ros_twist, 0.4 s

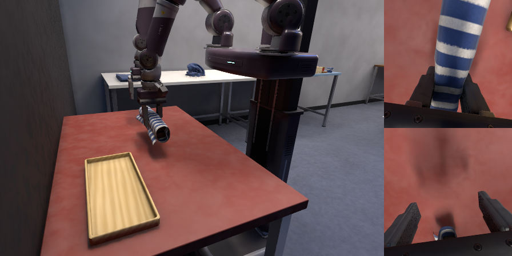R 406 -233 933, 0 0 -100, -100 -1 0, 94. L 425 -4 887, 0 0 -100, 100 1 0, 40. Base. Camera 615 785 1174, -38 -85 -36, -92 40 3

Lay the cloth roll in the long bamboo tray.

right_twist: {linear: {x: -0.002, y: 0.000, z: 0.001}, angular: {x: 0.00, y: 0.00, z: 0.00}}
right_gripper: {position: 0.094}
left_twist: {linear: {x: -0.001, y: 0.000, z: 0.001}, angular: {x: 0.00, y: 0.00, z: 0.00}}
left_gripper: {position: 0.034}
cmd_vel: {linear: {x: -0.001, y: 0.000}, angular: {z: 0.000}}
